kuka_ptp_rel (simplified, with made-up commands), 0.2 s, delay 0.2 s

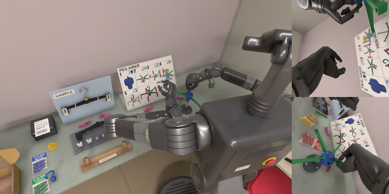R joints 56 38 -60 99 63 -58 -18, 515 -94 964, 24 -4 -97, 41 91 6, 0, tips 16 39 123, 17 51 125, 7 45 63, -10 43 56, -22 42 51. L joints 53 39 -95 119 -56 -80 35, 487 113 1059, 90 44 -2, -40 79 -46, 10, tips 15 -29 124, 15 -65 126, 6 -43 74, -10 -40 66, -21 -39 60. Torso joints 369. Base. Camera -267 409 1709, 71 -19 -68, -24 -97 1

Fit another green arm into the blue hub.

R: PTP_REL {A1 -0.08, A2 -0.34, A3 0.22, A4 -1.49, A5 1.98, A6 -0.03, A7 -1.10}
L: GRIP(10.6)
